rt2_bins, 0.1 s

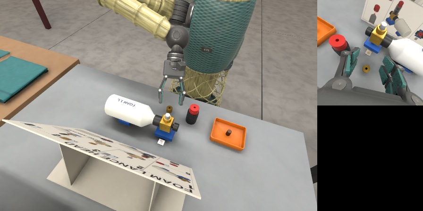R 670 -69 79, 64 16 -75, 25 -97 1, 65. Camera 1109 20 563, -62 -20 -76, -34 94 4

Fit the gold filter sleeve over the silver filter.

0 128 128 121 128 128 128 139
